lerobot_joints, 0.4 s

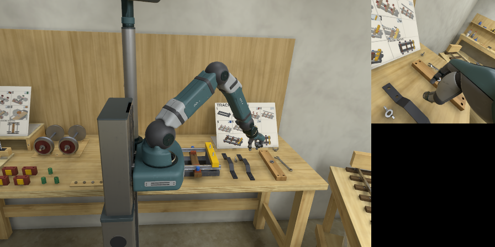R joints -32 47 98 -6 26, 590 366 113, -4 29 -96, 98 20 2, 15, tips 15 26 125, 16 68 125, 6 43 74. Torso joints 704. Base. Camera 42 -923 781, 11 92 -37, 99 -10 4
{"j1.pos": -32.1, "j2.pos": 46.5, "j3.pos": 98.2, "j4.pos": -5.9, "j5.pos": 26.2, "grip.pos": 16, "thumb_x.pos": 15.2, "thumb_y.pos": 25.6, "thumb_z.pos": 124.6, "index_x.pos": 15.7, "index_y.pos": 67.7, "index_z.pos": 124.9, "middle_x.pos": 6.2, "middle_y.pos": 43.3, "middle_z.pos": 74.4, "t1.pos": 703.5, "forward.pos": 0.0, "left.pos": 0.0, "turn_left.pos": 0.0}

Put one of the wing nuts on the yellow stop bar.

{"j1.pos": -36.6, "j2.pos": 48.5, "j3.pos": 100.9, "j4.pos": -7.7, "j5.pos": 14.6, "grip.pos": 16, "thumb_x.pos": 15.3, "thumb_y.pos": 26.1, "thumb_z.pos": 123.8, "index_x.pos": 15.5, "index_y.pos": 67.9, "index_z.pos": 124.9, "middle_x.pos": 6.2, "middle_y.pos": 43.3, "middle_z.pos": 74.5, "t1.pos": 703.5, "forward.pos": 0.1, "left.pos": 0.0, "turn_left.pos": 0.0}
